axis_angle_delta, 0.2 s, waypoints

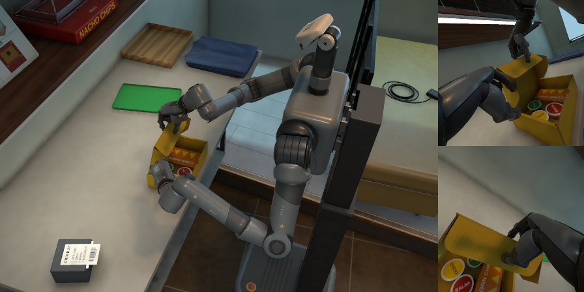R 555 55 1091, 8 2 -100, 99 -14 7, 17, tips 16 20 124, 25 63 126, 6 43 73, -13 40 65. L 501 209 1026, 26 -56 -79, -66 49 -57, 24, tips 17 -18 124, 26 -74 125, 6 -44 75, -13 -41 67. Base. Camera -14 1153 2205, 23 -68 -70, -94 -34 2

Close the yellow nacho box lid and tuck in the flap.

right position: -1.8 0.0 -0.5; rotation: 0.24 -0.97 0.00 1.6; gripper: 0.2; thumb: 0.1 0.4 -0.1; index: 0.0 -0.4 -0.1; middle: 0.0 0.0 0.0; ring: 0.0 0.0 -0.1
left position: -0.9 -0.2 -0.9; gripper: 2.5; thumb: 0.0 0.0 0.0; index: 0.0 -0.1 0.0; middle: 0.0 0.0 0.0; ring: 0.0 0.0 0.0
base: 0.0 0.0 0.0
